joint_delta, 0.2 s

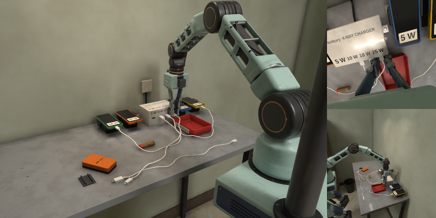R joints 15 51 -4 70 4 59 -15, 626 -185 859, 1 0 -100, -8 -100 0, 15. Torso joints 312. Base. Camera -223 608 1316, 71 -61 -36, -64 -77 3

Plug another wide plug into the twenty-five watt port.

R499503499495498507501510 B500500500
